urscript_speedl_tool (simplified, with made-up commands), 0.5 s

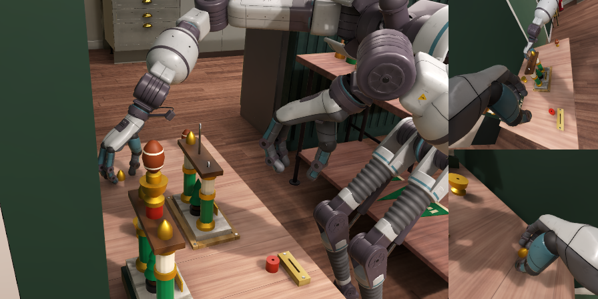R -257 678 1106, 0 100 0, -78 0 -63, 40, tips 21 28 153, 34 88 154, 9 88 154. L 158 403 713, 0 100 0, 86 0 -51, 39, tips 22 -28 153, 33 -87 154, 9 -88 154. Base. Camera 698, 3 47 88, 100 -6 0

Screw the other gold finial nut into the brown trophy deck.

right: speedl(in_tool([0.000, 0.000, 0.000, 0.00, 0.00, 0.00]), a=5)
right: rq_move(196)
right: set_thumb([0.000, 0.014, 0.000])
right: set_index([0.000, -0.013, 0.000])
right: set_middle([0.000, -0.016, 0.000])
left: speedl(in_tool([0.000, 0.000, 0.000, 0.00, 0.00, 0.00]), a=5)
left: rq_move(171)
left: set_thumb([0.000, 0.000, 0.000])
left: set_index([0.000, 0.000, 0.000])
left: set_middle([0.000, 0.000, 0.000])
set_base([0.000, 0.000, 0.000])
